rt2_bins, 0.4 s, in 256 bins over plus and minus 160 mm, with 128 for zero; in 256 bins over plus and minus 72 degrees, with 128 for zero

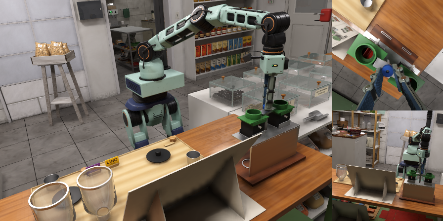R 686 129 261, -1 0 -100, -77 63 0, 27. Base. Camera 1256 -618 647, -80 45 -41, 52 85 -8

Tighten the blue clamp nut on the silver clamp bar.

0 128 128 128 128 127 128 186 128 128 128
